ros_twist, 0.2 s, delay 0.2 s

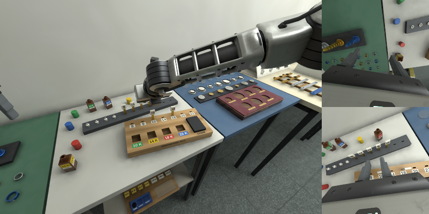R 541 27 946, 63 19 -75, 28 -96 0, 27. L 402 438 1003, 0 0 -100, 0 -100 0, 85. Base. Camera 125 -3 1240, 78 -3 -63, -4 -100 0

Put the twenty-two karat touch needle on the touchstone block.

right_twist: {linear: {x: 0.117, y: 0.073, z: -0.035}, angular: {x: 0.06, y: -0.09, z: 0.28}}
right_gripper: {position: 0.027}
left_twist: {linear: {x: 0.000, y: 0.000, z: 0.000}, angular: {x: 0.00, y: 0.00, z: 0.00}}
left_gripper: {position: 0.085}
cmd_vel: {linear: {x: 0.000, y: 0.000}, angular: {z: 0.00}}
